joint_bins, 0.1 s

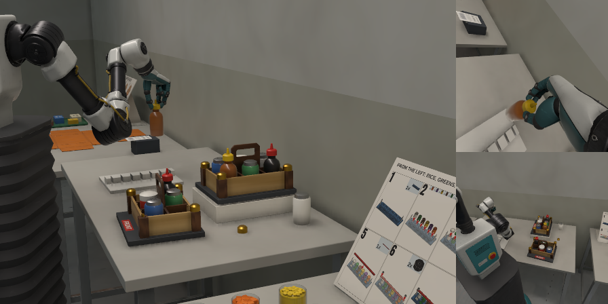R joints 25 24 113 6 -104 29, 489 -380 1103, 0 0 -100, 87 -50 0, 23, tips 15 25 124, 24 62 126, 6 64 125, -9 40 60, -20 37 58. Torso joints 457. Base. Camera -1655 -895 1431, 97 12 -23, 12 -99 -2

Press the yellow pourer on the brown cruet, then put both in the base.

128 128 128 128 128 128 22 128 128 128 128 128 128 128 128 128 128 128 128 128 128 128 128 125 127 128
